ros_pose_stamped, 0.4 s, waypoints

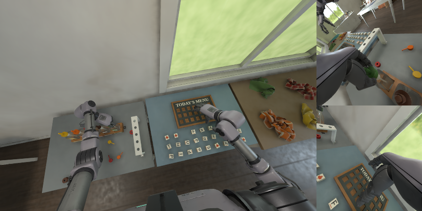R 351 -330 1092, 0 0 -100, 91 42 0, 96, tips 15 -12 123, 26 105 124, 5 106 125, -16 106 122, -40 102 103. L 451 322 957, -1 0 -100, 47 88 0, 29, tips 15 -23 124, 22 -68 126, 5 -67 125, -12 -43 55, -28 -40 51. Base. Camera 215 -11 1789, 36 -7 -93, -20 -98 0
right_pose: {position: {x: 0.3507, y: -0.3299, z: 1.0916}, orientation: {x: 0.538, y: 0.843, z: -0.001, w: 0.001}}
right_gripper: {position: 0.0960}
right_thumb: {thumb_x: 0.0150, thumb_y: -0.0121, thumb_z: 0.1231}
right_index: {index_x: 0.0259, index_y: 0.1055, index_z: 0.1244}
right_middle: {middle_x: 0.0050, middle_y: 0.1063, middle_z: 0.1253}
right_ring: {ring_x: -0.0161, ring_y: 0.1062, ring_z: 0.1217}
right_little: {little_x: -0.0397, little_y: 0.1020, little_z: 0.1032}
left_pose: {position: {x: 0.4511, y: 0.3217, z: 0.9571}, orientation: {x: -0.241, y: -0.971, z: 0.001, w: 0.005}}
left_gripper: {position: 0.0293}
left_thumb: {thumb_x: 0.0154, thumb_y: -0.0230, thumb_z: 0.1241}
left_index: {index_x: 0.0223, index_y: -0.0678, index_z: 0.1256}
left_middle: {middle_x: 0.0050, middle_y: -0.0668, middle_z: 0.1250}
left_ring: {ring_x: -0.0118, ring_y: -0.0431, ring_z: 0.0553}
left_little: {little_x: -0.0278, little_y: -0.0404, little_z: 0.0511}
base: {forward: 0.0000, left: 0.0000, turn_left: 0.000}

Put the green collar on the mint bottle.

right_pose: {position: {x: 0.3503, y: -0.3300, z: 1.0916}, orientation: {x: 0.538, y: 0.843, z: 0.000, w: 0.000}}
right_thumb: {thumb_x: 0.0150, thumb_y: -0.0120, thumb_z: 0.1231}
right_index: {index_x: 0.0259, index_y: 0.1054, index_z: 0.1244}
right_ring: {ring_x: -0.0161, ring_y: 0.1062, ring_z: 0.1218}
left_pose: {position: {x: 0.4494, y: 0.3214, z: 0.9558}, orientation: {x: -0.563, y: -0.826, z: -0.003, w: 0.011}}
left_gripper: {position: 0.0145}
left_thumb: {thumb_x: 0.0173, thumb_y: -0.0487, thumb_z: 0.1162}
left_index: {index_x: 0.0213, index_y: -0.0527, index_z: 0.1208}
left_middle: {middle_x: 0.0050, middle_y: -0.0559, middle_z: 0.1211}
left_ring: {ring_x: -0.0116, ring_y: -0.0427, ring_z: 0.0557}
left_little: {little_x: -0.0275, little_y: -0.0400, little_z: 0.0511}
